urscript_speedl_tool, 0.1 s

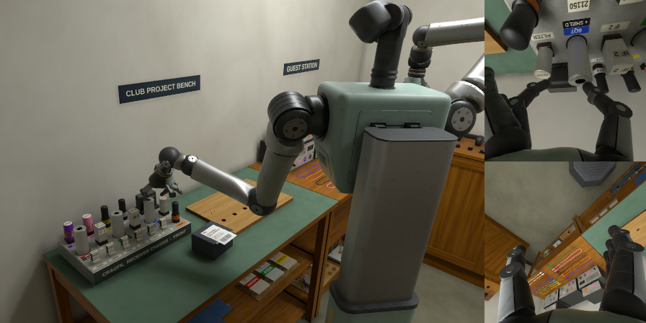R 658 345 1363, 0 100 0, -99 0 -14, 126, tips 0 -75 145, 23 74 147, 0 74 147, -23 74 147. L -319 680 1257, -35 85 38, -78 -5 -62, 52, tips 0 38 144, 23 -102 129, 0 -32 147, -23 -100 131. Base. Camera 845, 1 38 92, 100 -4 0

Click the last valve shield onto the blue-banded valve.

speedl(in_tool([0.000, 0.000, 0.000, 0.00, 0.00, 0.00]), a=5) # right
rq_move(0) # right
set_thumb([0.000, 0.000, 0.000]) # right
set_index([0.000, 0.000, 0.000]) # right
set_middle([0.000, 0.000, 0.000]) # right
set_ring([0.000, 0.000, 0.000]) # right
speedl(in_tool([-0.024, 0.016, -0.046, 0.00, 0.00, 0.00]), a=5) # left
rq_move(181) # left
set_thumb([0.000, 0.000, 0.000]) # left
set_index([0.000, 0.000, 0.000]) # left
set_middle([0.000, 0.000, 0.000]) # left
set_ring([0.000, 0.000, 0.000]) # left
set_base([0.000, 0.000, 0.00])
